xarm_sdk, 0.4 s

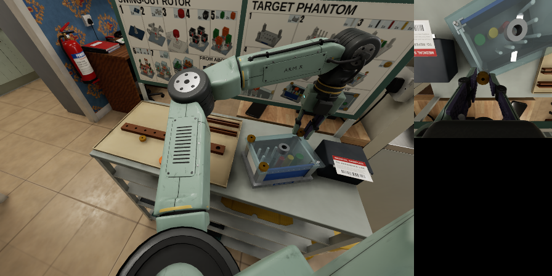R 454 -467 980, 0 0 -100, 66 75 0, 24. Base. Head -23 47. Camera 229 -31 1347, 63 -27 -73, -39 -92 0
arm.set_servo_cartesian([454.2, -467.3, 980.1, -180.0, 0.1, 138.9])
arm.set_gripper_position(172)
base.move(0.0, 0.0, 0.0)
head.move(-23.0, 47.0)

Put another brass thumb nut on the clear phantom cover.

arm.set_servo_cartesian([454.3, -467.2, 978.2, -180.0, 0.1, 94.1])
arm.set_gripper_position(107)
